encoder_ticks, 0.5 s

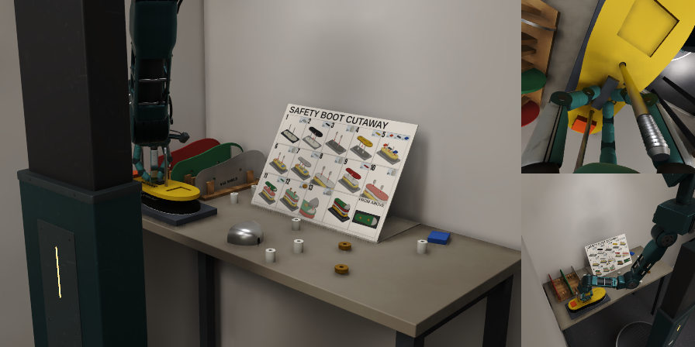R joints -60 18 83 -34 -82 -116, 353 354 145, 0 5 -100, -100 8 1, 16, tips 0 -23 154, 11 6 151, -11 7 150. Torso joints 776. Base. Camera -824 -1047 662, 73 63 -27, 65 -76 0
1369,2256,2998,1657,1119,728,16,0,-23,154,11,6,151,-11,7,150,776,0,0,2048

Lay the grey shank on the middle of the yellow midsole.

1329,2253,2976,1583,1126,768,1,0,-5,146,8,-2,148,-8,-2,147,776,0,0,2048
